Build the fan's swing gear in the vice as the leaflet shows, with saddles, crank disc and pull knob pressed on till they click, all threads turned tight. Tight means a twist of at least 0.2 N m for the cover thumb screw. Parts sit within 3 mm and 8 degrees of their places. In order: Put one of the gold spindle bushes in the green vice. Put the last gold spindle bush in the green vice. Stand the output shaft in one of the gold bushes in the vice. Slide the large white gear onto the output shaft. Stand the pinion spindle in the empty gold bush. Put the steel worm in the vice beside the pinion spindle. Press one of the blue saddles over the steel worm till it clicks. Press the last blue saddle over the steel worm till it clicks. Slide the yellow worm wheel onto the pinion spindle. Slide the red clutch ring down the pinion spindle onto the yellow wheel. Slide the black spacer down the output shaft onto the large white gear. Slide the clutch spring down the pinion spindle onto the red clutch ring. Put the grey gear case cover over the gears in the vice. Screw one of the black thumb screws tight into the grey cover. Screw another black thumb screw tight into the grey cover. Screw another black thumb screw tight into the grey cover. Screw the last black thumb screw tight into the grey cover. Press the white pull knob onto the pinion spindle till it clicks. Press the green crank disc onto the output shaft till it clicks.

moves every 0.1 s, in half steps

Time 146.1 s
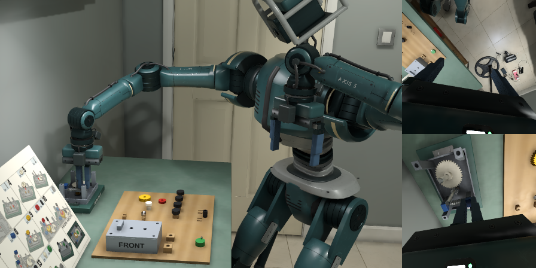C517 R414650593500600500600500494011e457574650 L554590508500600499559499419110e617559475

hold
hold
hold
R500506500
R500496500
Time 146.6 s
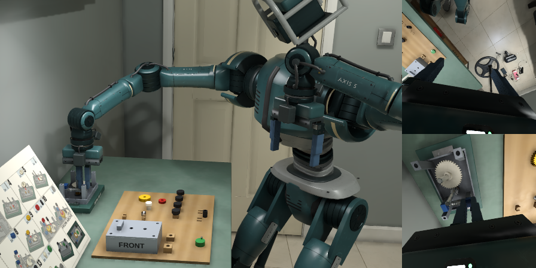C517 R414650593500600500600500494011e457574650 L554590508500600499559499419110e617559475

R500494500
hold
hold
R500494500500500500510
R500494500500500500509
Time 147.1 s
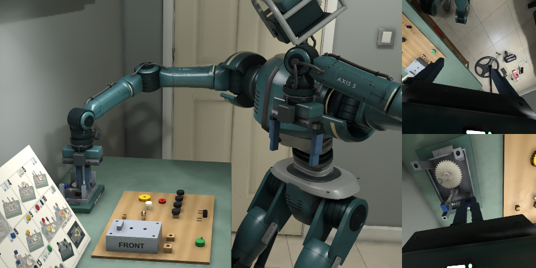C517 R414650593501600500600499494011e457574651 L554590508500600499559499419110e617559475

hold
R500500500
hold
hold
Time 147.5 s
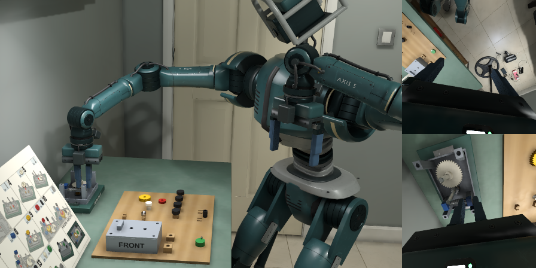C517 R414649593500600500600500494020e457574651 L554590508500600499559499419110e617559475

hold
R500474500
R504446502
R527432504
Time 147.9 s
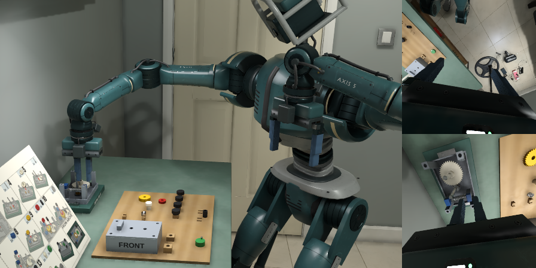C517 R414644593500600500600500494020e457572652 L554590508500600499559499419110e617559475

R557444510500502500500e509464546
R582466516500504500500
R600488519
R607500521500504497500
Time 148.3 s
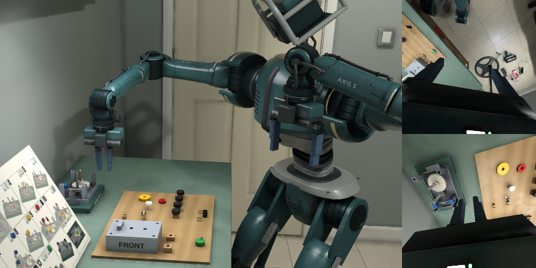C517 R432636597499600500600501492020e460567664 L554590508500600499559499419110e617559475

R609502523500506497500
R607506521499506498500
R603512519500504500500e516502539
R584532514e509504521
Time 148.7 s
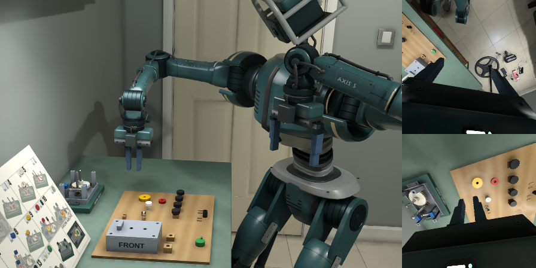C517 R454638602499600500599501489020e463567674 L554590508500600499559499419110e617559475

R560552510500502497500
R533566506500502497500
R515566503
R504562502
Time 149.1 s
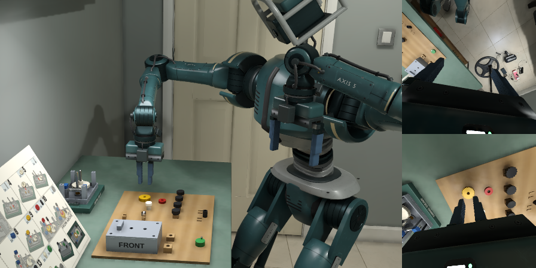C517 R460651603500600500599500488020e463571674 L554590508500600499559499419110e617559475

R501552502
R500532500
R500512500
hold
hold
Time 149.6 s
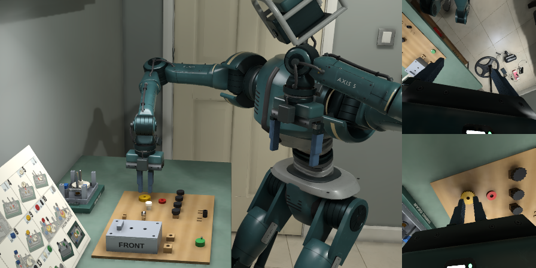C517 R460656603500600500599500488020e463574672 L554590508500600499559499419110e617559475

hold
hold
hold
R500500500500500500528
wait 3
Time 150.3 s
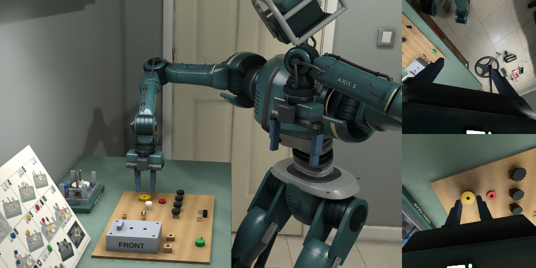C517 R460656603500600500599500488034e463574672 L554590508500600499559499419110e617559475

hold
hold
R500508500
R497520500
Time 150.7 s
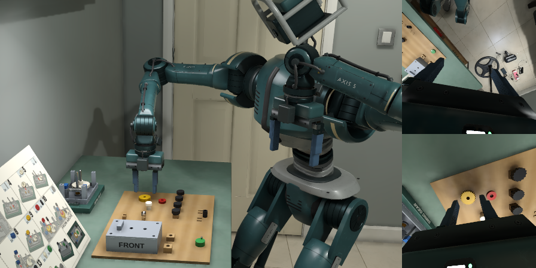C517 R460657603500600500599500488048e463574672 L554590508500600499559499419110e617559475

R496530501
R496532501
R498524501
hold
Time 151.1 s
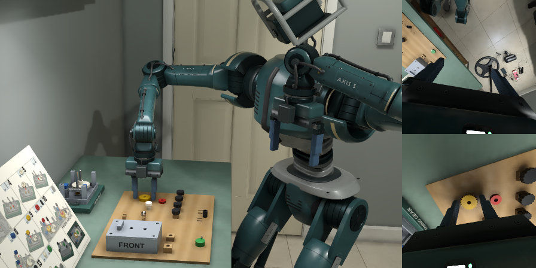C517 R459663603500600500599500488048e462576671 L554590508500600499559499419110e617559475

hold
hold
R500500500500500500460
R500500500500500500460
R500500500500500500460
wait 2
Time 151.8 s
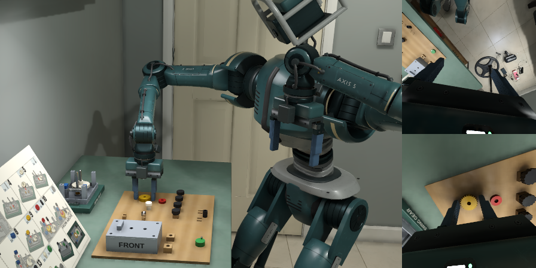C517 R459663603500600500599500488041e462576671 L554590508500600499559499419110e617559475

R500500500500500500460
R500500500500500500464
hold
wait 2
R500470500e501480504
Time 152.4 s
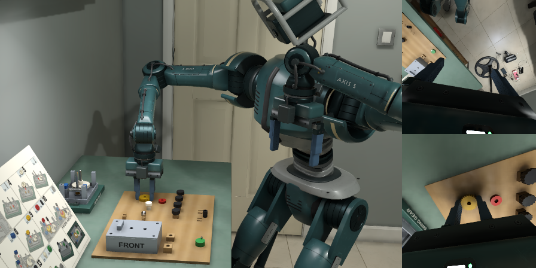C517 R459663603500600500599500488034e462576671 L554590508500600499559499419110e617559475

R499438498e504474512
R499410498e508470522
R497400500e512470524
R485394497e508464516
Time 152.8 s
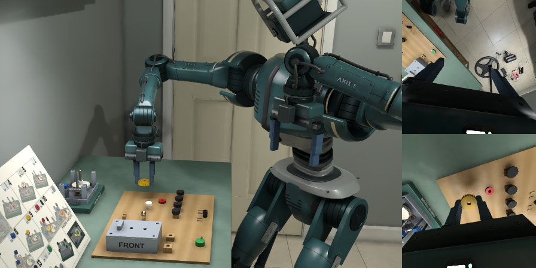C517 R459646603500600500599500488034e464570675 L554590508500600499559499419110e617559475

R465402495
R433430490500498500500
R407462488500496500500
R392484487
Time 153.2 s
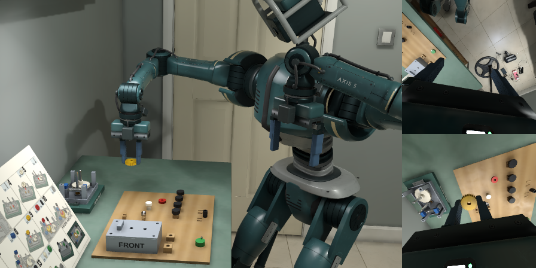C517 R449632601500600500599500489034e463565673 L554590508500600499559499419110e617558475

R389494487501496502500
R387500488501496502500e480494444
R387502488501496502500
R386502487500496503500
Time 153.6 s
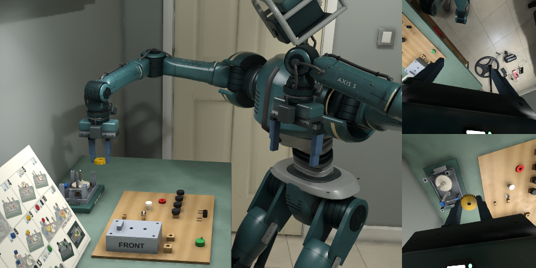C517 R426630598501600500600499491034e460565662 L554590508500600499559499419110e617559475

R395506488500496503500
R426524491
R458538496
R483530498
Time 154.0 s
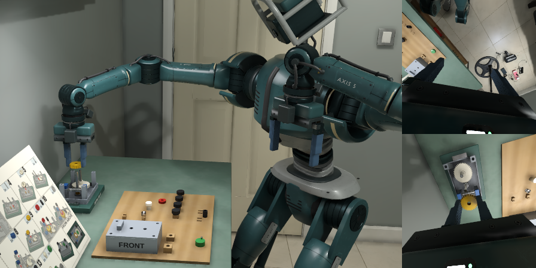C517 R407635595501600500600499494034e457569650 L554590508500600499559499419110e617559475

R494512499
hold
hold
hold
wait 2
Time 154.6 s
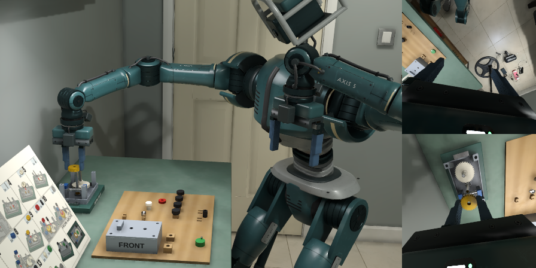C517 R407636595500600500600500494034e457569650 L554590508500600499559499419110e617559475

R501504514
R503508526500498500500
R503514526
R501516514
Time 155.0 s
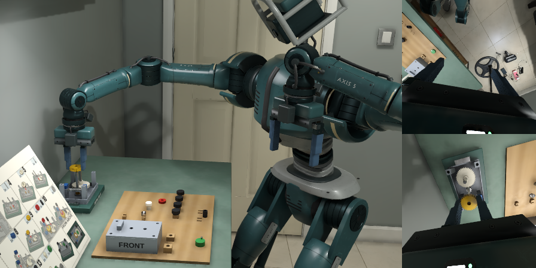C517 R407637599500600500600500494034e457570653 L554590508500600499559499419110e617559475

R501516507
R500512503
R500506500
hold
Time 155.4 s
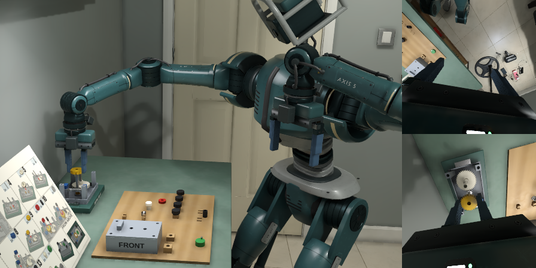C517 R407640600500600500600500494034e457571654 L554590508500600499559499419110e617559475

hold
hold
R500514500
R500530500e498506494
R500538500
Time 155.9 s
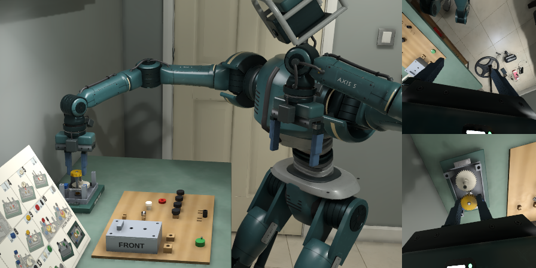C517 R407643600500600500600500494034e457572653 L554590508500600499559499419110e617559475

R500536500
R500538500
R500536500
R500528500
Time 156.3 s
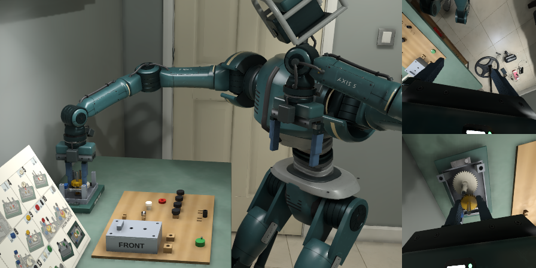C517 R407651600500600500600500494034e457575652 L554590508500600499559499419110e617559475

R500520500
hold
hold
R500502500
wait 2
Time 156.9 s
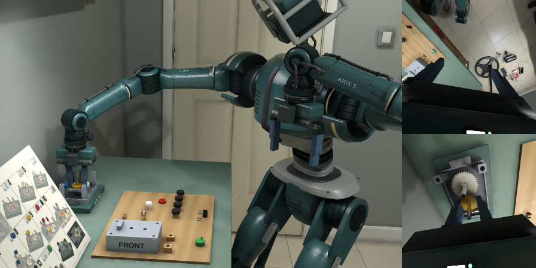C517 R407653600500600500600500494034e457576651 L554590508500600499559499419110e617559475

R500502500500500500510
hold
hold
hold
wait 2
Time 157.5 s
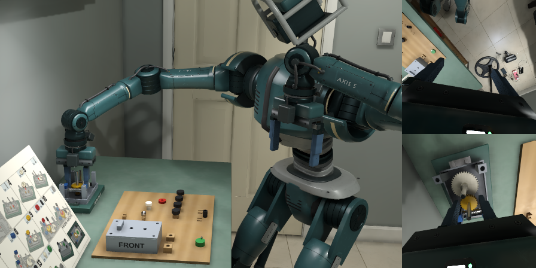C517 R407654600500600500600500494044e457576651 L554590508500600499559499419110e617559475

R500472500
R503444500
R510420500
R526418500e506458529
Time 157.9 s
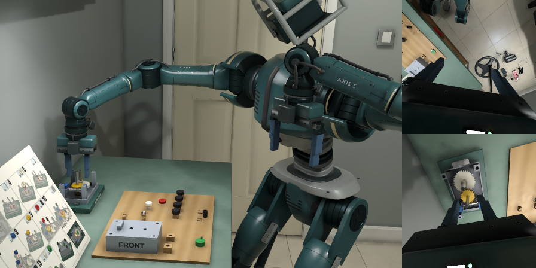C517 R409641600500600500600500494044e458572654 L554590508500600499559499419110e617559475

R557442497500502500500e510464544
R588476498499504498500e514480555
R606498497500504497500e517490556
R608502497e514494543
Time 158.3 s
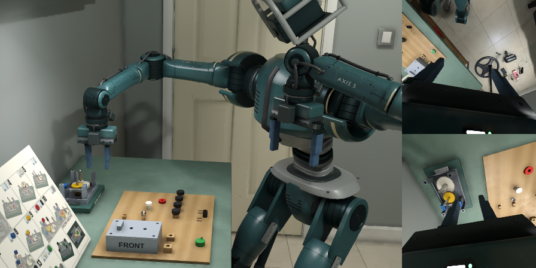C517 R427636600500600500600500492044e460567664 L554590508500600499559499419110e617559475

R608502497502502499500
R608500497499504498500
R608500497499504498500
R608502497
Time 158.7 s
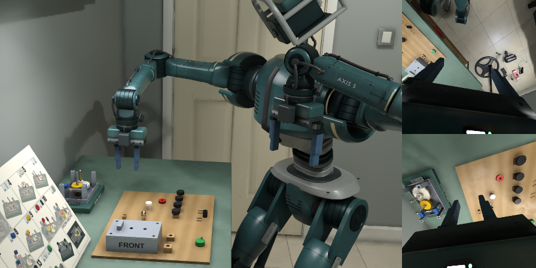C517 R449636600499600500600501490044e463567672 L554590508500600499559499419110e617559475

R606506497502502499500
R600514496500504497500e500500500
R586530497e497504490
R568548499
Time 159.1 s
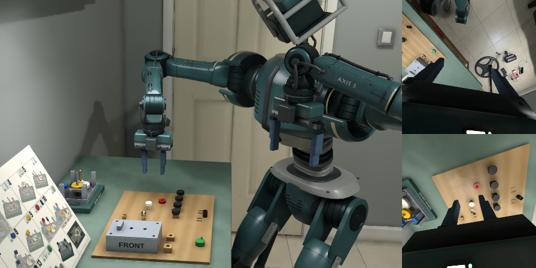C517 R467639600500600500599500488044e463567673 L554590508500600499559499419110e617559475

R548562499
R528566500500500500500
R513562500
R506550501
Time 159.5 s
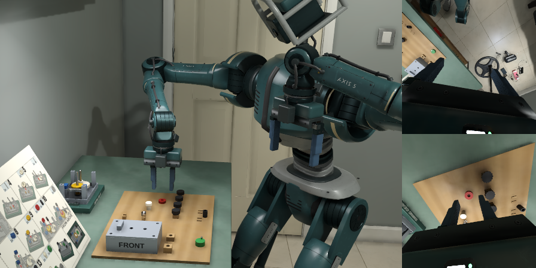C517 R474654600500600500599500488044e461572669 L554590508500600499559499419110e617559475

R501530502
R500510500
hold
hold
hold
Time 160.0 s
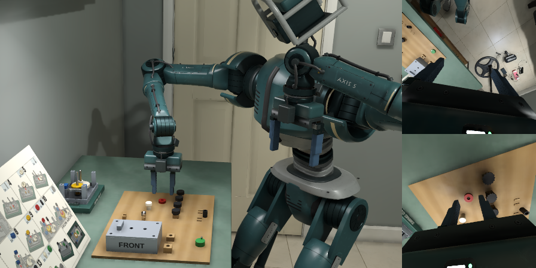C517 R474656600500600500599500488044e461574668 L554590508500600499559499419110e617559475

hold
hold
R499516498500500500492
R496530495
R497536497
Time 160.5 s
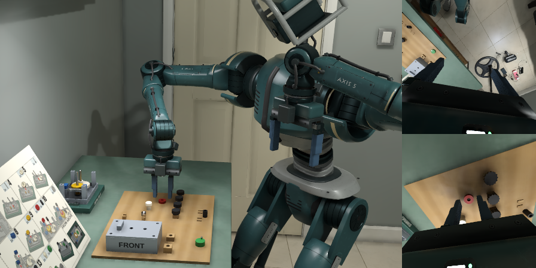C517 R473660599500600500599500488036e461575667 L554590508500600499559499419110e617559475

R497530500
R498518501
hold
hold
hold
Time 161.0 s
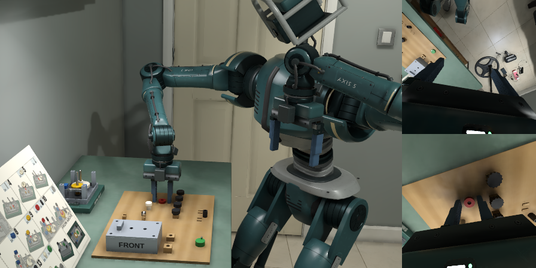C517 R473663599500600500599500488036e461577666 L554590508500600499559499419110e617559475

R500500500500500500464
hold
hold
hold
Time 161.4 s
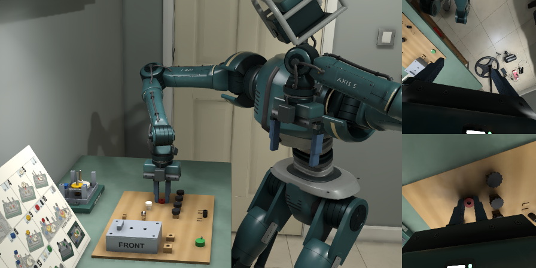C517 R473663599500600500599500488022e461577666 L554590508500600499559499419110e617559475

hold
hold
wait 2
R502470499e500480503
R499438498
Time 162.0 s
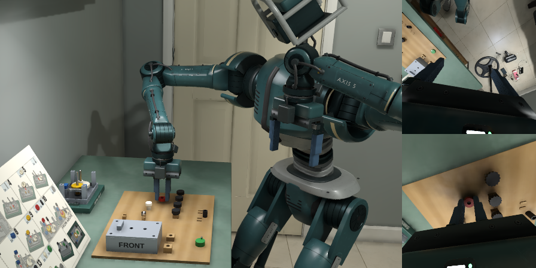C517 R473659599500600500599500488021e461576666 L554590508500600499559499419110e617559475

R499410498500502500500
R494398499
R476396499
R455406498502498499500
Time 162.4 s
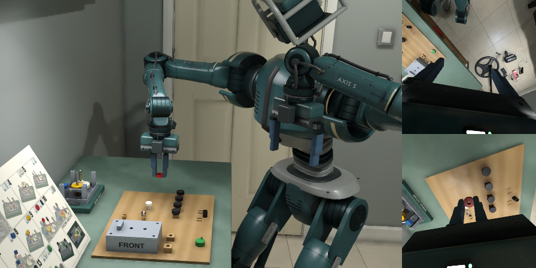C517 R470638599500600500599500488021e462568671 L554590508500600499559499419110e617559475

R426432498
R403460499500498500500e502480499
R391484499500496500500
R387496497
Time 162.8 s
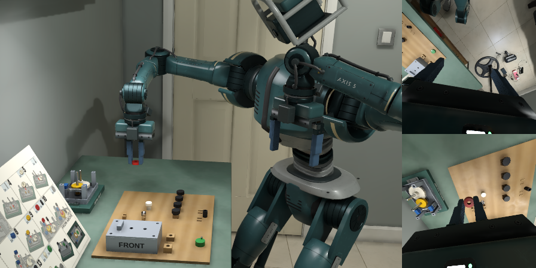C517 R453631598501600500599499490021e463564672 L554590508500600499559499419110e617559475

R385502498501496502500
R386502500
R386502500500498503500
R387502497500498503500
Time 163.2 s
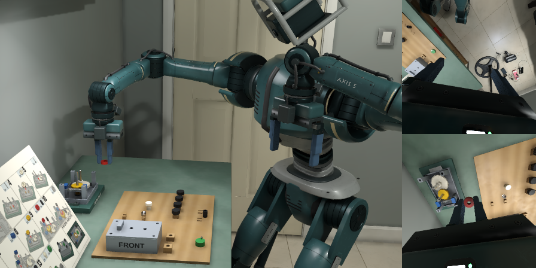C517 R427631597501600500600499492021e460565665 L554590508500600499559499419110e617559475

R388502496500496503500e485502443
R395506498e485504437
R425522499503498503500
R457538501503498503500
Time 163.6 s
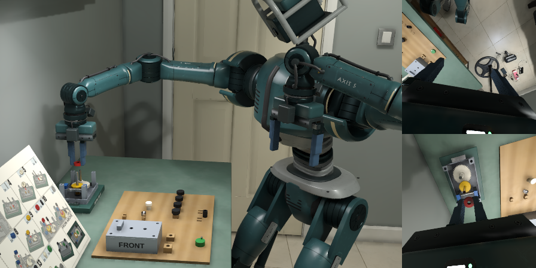C517 R408634596501600500600499494021e457567653 L554590508500600499559499419110e617559475

R482532500
hold
hold
hold
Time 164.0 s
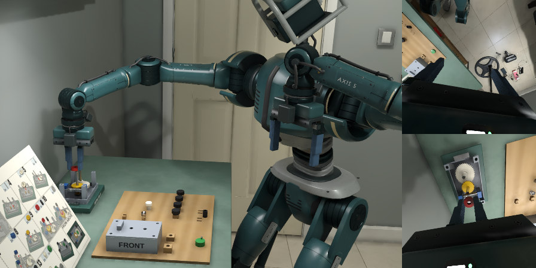C517 R407636596500600500600500494021e457569651 L554590508500600499559499419110e617559475

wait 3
R500504513
R500508523
R502512522499500498500
R502514512
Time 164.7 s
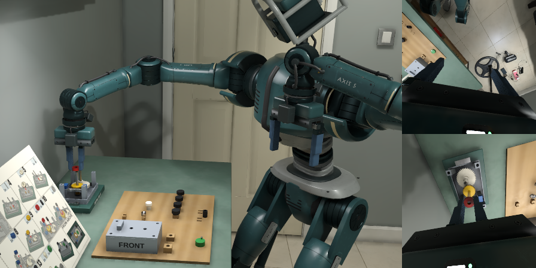C517 R407638600500600500600500494021e457570653 L554590508500600499559499419110e617559475

R501514504
R500512500
hold
hold
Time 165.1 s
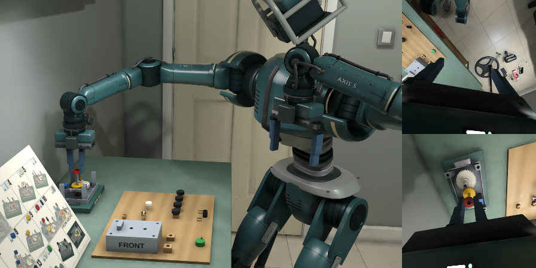C517 R407640600500600500600500494021e457571654 L554590508500600499559499419110e617559475

hold
R500512500
R500526500
R500532500
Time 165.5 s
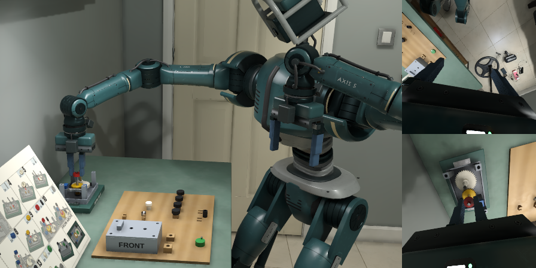C517 R407643600500600500600500494021e457572653 L554590508500600499559499419110e617559475

R500530500
R501530502
R500528500
R500522500
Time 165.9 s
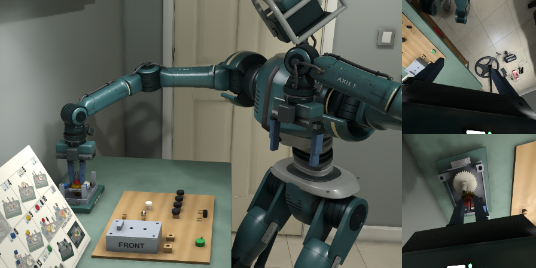C517 R407650600500600500600500494021e457575652 L554590508500600499559499419110e617559475

R500516500
hold
hold
hold
R500502500500500500511
